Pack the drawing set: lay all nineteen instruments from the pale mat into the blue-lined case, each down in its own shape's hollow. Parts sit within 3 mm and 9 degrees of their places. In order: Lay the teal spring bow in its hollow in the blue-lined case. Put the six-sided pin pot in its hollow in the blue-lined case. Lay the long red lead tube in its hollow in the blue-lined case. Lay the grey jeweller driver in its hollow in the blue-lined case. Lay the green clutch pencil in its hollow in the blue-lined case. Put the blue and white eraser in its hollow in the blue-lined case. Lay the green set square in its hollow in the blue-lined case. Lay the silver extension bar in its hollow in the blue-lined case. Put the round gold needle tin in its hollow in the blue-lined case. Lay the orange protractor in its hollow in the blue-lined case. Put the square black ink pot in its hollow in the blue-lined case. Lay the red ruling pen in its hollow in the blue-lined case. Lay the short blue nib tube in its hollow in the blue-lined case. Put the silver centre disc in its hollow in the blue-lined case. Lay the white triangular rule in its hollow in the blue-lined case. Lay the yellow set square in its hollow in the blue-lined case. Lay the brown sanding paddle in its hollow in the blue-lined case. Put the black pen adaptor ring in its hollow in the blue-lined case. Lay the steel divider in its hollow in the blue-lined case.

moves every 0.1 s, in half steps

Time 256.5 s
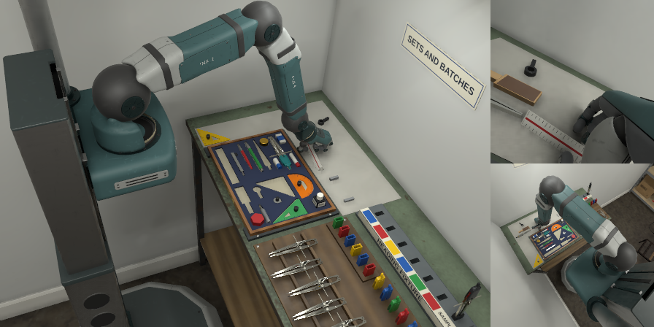C544 R561768542488597523597506524018t517524606i518569606m506544575e512635500

R498522498t500505500i500496501
Rt500505500i500497502
Rt499500500
Ri499498502
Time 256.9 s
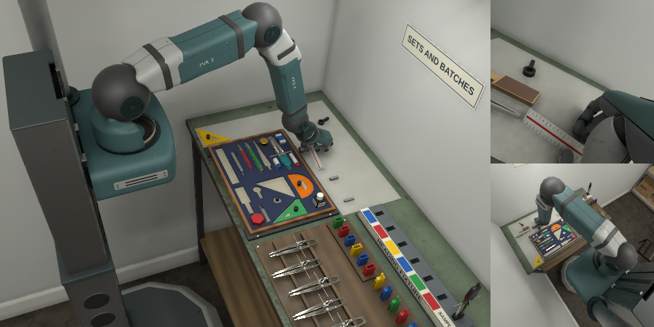C544 R562768542489597523597505524014t518526606i518566605m506544575e512636500

Ri499497502
hold
R490520497
Ri500498503
Ri499502503
Rt500502500i500500502m500500499
Rt500504500i500498501m500500497
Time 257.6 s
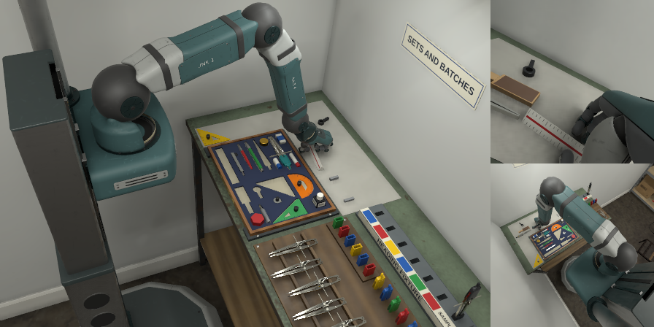C544 R562768542489597523597505524013t518526606i518564605m506544574e512636500

Rt500505500
R490518499i500497501m500500497
R492512501t500504499i500498501m500500497
R494504501i500498501m500500497
